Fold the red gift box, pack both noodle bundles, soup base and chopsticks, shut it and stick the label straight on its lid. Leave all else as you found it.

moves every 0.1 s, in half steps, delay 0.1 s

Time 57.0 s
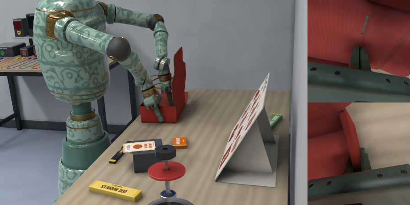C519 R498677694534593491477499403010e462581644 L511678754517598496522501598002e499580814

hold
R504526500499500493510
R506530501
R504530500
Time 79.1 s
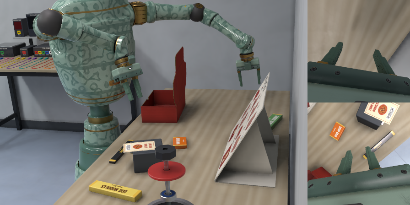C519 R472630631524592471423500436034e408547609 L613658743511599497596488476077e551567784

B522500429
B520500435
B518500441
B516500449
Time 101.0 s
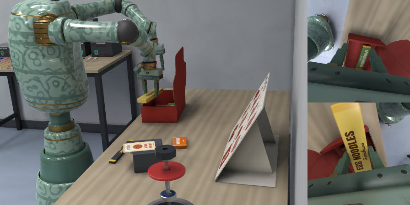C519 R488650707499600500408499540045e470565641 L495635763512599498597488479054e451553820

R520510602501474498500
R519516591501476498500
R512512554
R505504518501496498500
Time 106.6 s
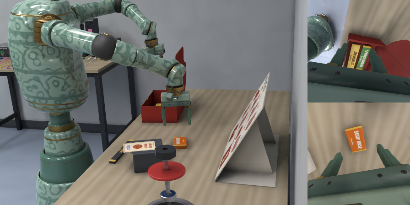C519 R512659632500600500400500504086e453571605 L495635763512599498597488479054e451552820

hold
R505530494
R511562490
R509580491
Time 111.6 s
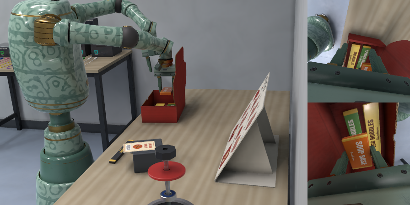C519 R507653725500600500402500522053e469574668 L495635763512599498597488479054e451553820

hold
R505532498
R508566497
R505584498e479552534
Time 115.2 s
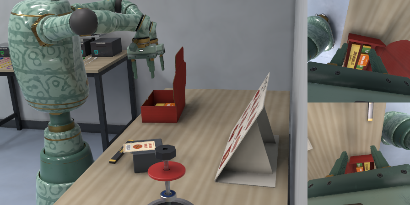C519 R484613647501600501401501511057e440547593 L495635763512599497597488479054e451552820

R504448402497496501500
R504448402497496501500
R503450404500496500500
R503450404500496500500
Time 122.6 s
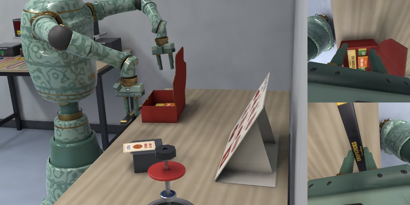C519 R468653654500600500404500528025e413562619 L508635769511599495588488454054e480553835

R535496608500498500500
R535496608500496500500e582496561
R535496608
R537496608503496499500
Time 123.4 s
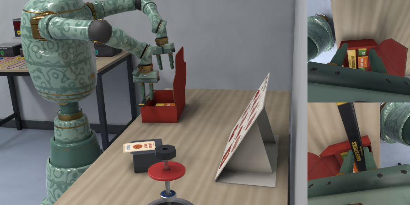C519 R484652700499600500403500524025e445563646 L508635769511599495588488454054e480553835

R534496605501496498500
R533506602
R531512594500498500500e526518590
R519510558e515512558
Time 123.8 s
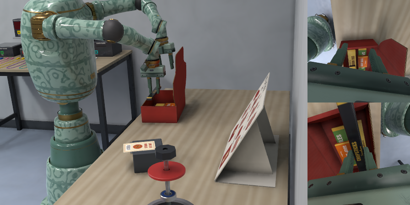C519 R492652723500600500403500522025e454566665 L508635769511599495588488454054e480553835

Re503502517
hold
R500500496
R500500500501500498500
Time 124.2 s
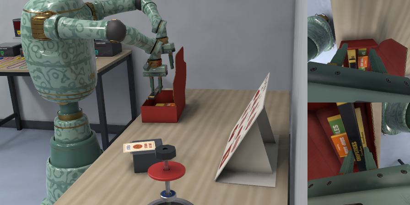C519 R494653727500600500402500522025e456568673 L508635768511599495588488454054e480552835

hold
R498498499
hold
R498504499
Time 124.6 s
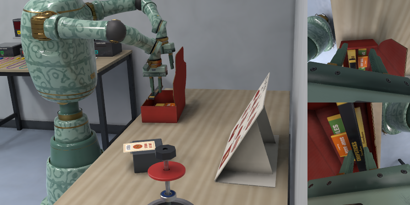C519 R494653727500600500402500522025e456568673 L508635769511599495588488454054e480553835

R497534501
R496564505
R496578503
R498576499500500500500
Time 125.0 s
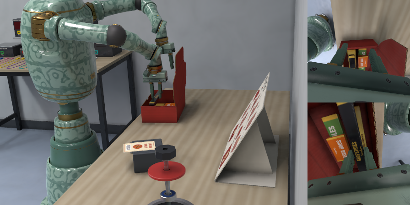C519 R493662728500600500402500522025e456573674 L508635769511599495588488454054e480553835

R500560500
R500538500
R499516502
R498504499500500500509
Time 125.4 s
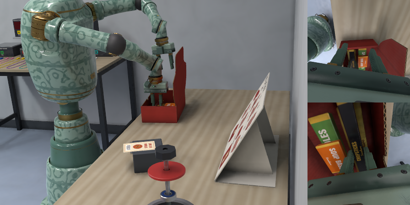C519 R493674728500600500402500522025e454582678 L508635769511599495588488454054e480553835

hold
hold
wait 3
R499452502e508462488 L498452499500500500490
R499408502e510430474 L498406499
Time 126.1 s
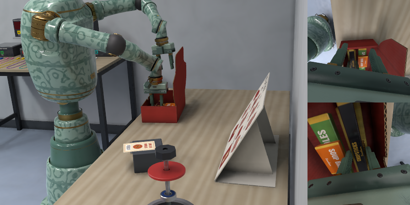C519 R493674728500600500402500522034e454583678 L508635769511599495588488454054e480553835

R497386501e510420474 L499384497
R496388498500500500500e504422473 L500388491499498502500
R498388499 L511396472502492505500
R501388498502500501500 L521408452503486508500
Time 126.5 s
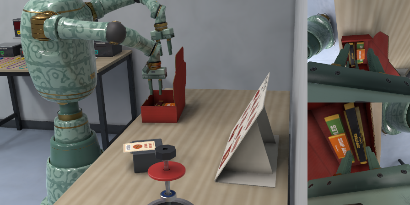C519 R493653728500600500402500522034e456567672 L508614768511599494588488455044e477541837

R502390492509500500500 L531432426502484510500
R507394481514500498500 L538456412503482508500
R516412457519500498500 L540476402503482508500
R525432432520500496500 L544486399503482508500
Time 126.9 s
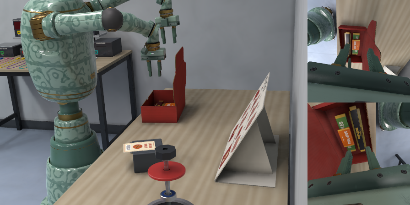C519 R494630726501600506403500522034e454554665 L514599754505600497593495465044e479533820

R530458414520500496500 L545490400504484506500
R533480407519500498500 L542490407504486506500e495544362
R535492404519500498500 L524494440503490504500e494540406
R535494404520500496500 L508502477
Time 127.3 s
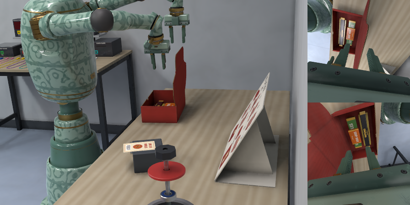C519 R500620709504598520403499522034e446554648 L523596733498600500597502476044e480539791

R535494404518500495500e465522452
R535494404518500495500e471520464
R536494402520500496500e480522477
R535496404519500498500
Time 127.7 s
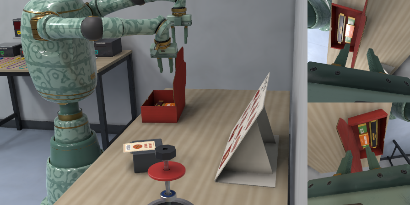C519 R508619688506594534402499522034e439559638 L524596730498600501598502478044e480541786

R522498440
R506500478504500497500
R500498500
hold
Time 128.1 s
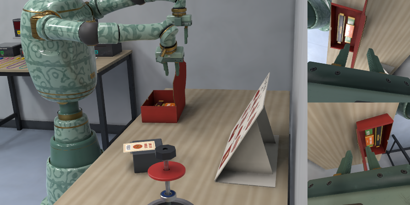C519 R512619675507590542402498522034e437563636 L524596730498600501598502478044e479541786

hold
hold
L499498502
R500498504
hold
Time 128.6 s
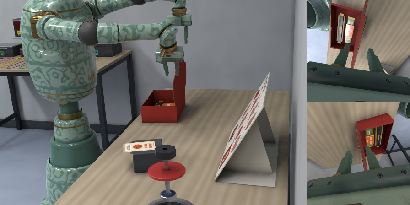C519 R512619675508590542402498522034e437563636 L524596730498600501598502478044e479541786

R499498502
hold
hold
R501530512 L500528500499500502500e507530503
R504560524 L501556498e512546503
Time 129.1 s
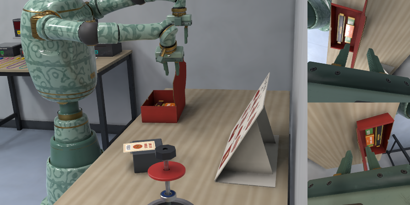C519 R512619675508590542402498522034e437562636 L524596730498600501598502478044e479541786

R508570530499502502500 L503570499
R508552526500502500484 L500558500500500500478
R499534515 L495538502
L497512501
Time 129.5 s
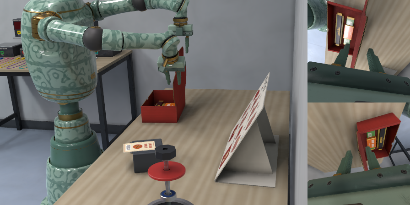C519 R514632681507591542403498522026e440569640 L525609730497600501597503478032e481549787

hold
R500498500500500500482 L500498500500500500478
hold
R499500502
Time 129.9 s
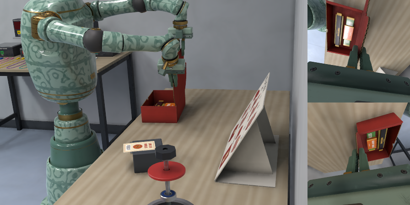C519 R514633681507590542403498522002e440570640 L525610730497600501597503478002e482550787

hold
L497500501500500496500
L493500501497500479500
L488500503492500461500
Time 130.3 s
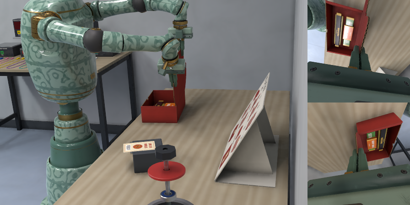C519 R514633681507590542403498522002e440570640 L525610730498600500598502478002e482550788

L482502505489500448500
L480504506488500441500
L480508506487500434500
L480512506488500432500
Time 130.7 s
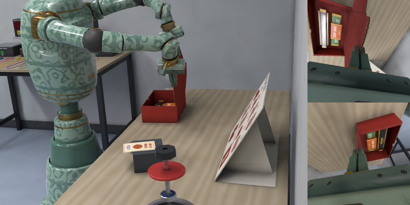C519 R514633681508590542402498522002e440570640 L522611731533594493592466480002e483543803

L480514504489500435500
L485516504489500435500
L488518503488500432500
L490520502488500432500e512580466
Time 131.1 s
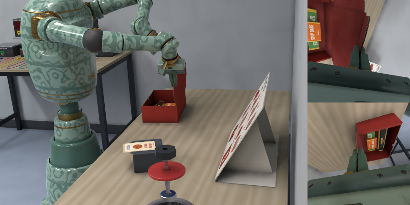C519 R514633681508591542402499522002e440570640 L517613732574565483564424486002e483542804

L491524500491500440518e511608477
L491528500494500457500e504602486
L490538502497500474514e499584493
L495542502e496558494
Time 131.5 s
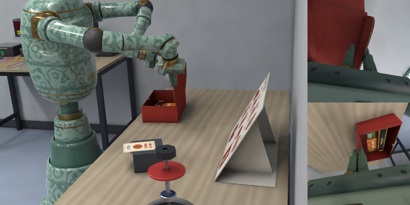C519 R514633681508591541402499522002e440570640 L515618732594527478527404494021e485561800

L497546501501498498508e496544494
L502546501503498504500e496540500
L507542499504498506500e496534505
L512532499505500509500
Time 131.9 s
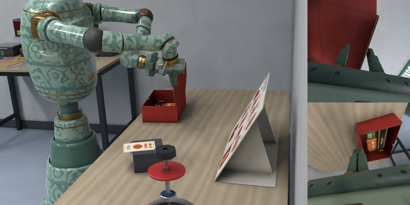C519 R514633681508591541403499522002e440570640 L514626732595522478522403496043e484571799

L512524499505500509500
hold
L494502504
L467490509501498503500
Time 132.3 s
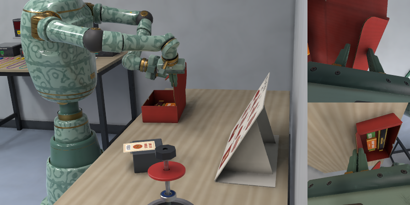C519 R514633681508591541403498523002e440570640 L516631732594526478526404494043e484573799

L445480514
L432476517e497522516
L443460513502498501492e498512513
L468428507e503486517
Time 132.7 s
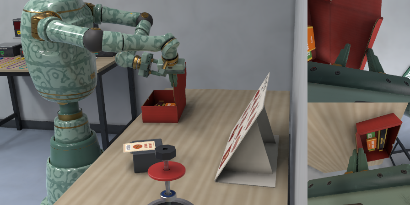C519 R514633681508591541402498522002e440570640 L506627734594527478527404495042e483576803

L497404505503500508500e509446528
L515404514501504525500e511402552
L531424528501506545500e502384585
L547454545499510562500
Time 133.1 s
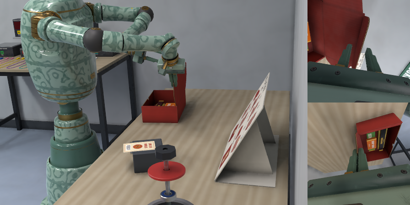C519 R514633681508591541403498522002e440570640 L503610737591536477535407494034e485565810

L559480557497512572500
L560498564494514573500
L562504565493516574500
L563506563492516574500
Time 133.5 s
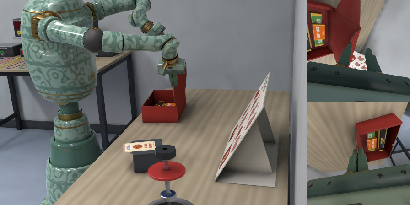C519 R514633681508591541403498522002e440570640 L514605748562573471574434490034e479550835

L561506562491514571500
L556512560492514567500
L544524552492514563500
L529554536493512548500
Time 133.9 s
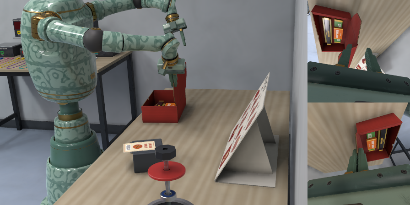C519 R514633681508591541403498522002e440570640 L528606761514592462596478483034e477551840

L517574521495508529500
L505554509498502513500
L499518502
hold
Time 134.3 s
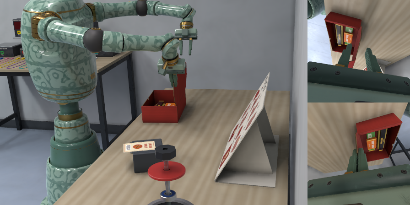C519 R514633681507591541403498522002e440570640 L533618766488590459597502478034e481560833

hold
L499528488
L498556477500502500500
L494566471
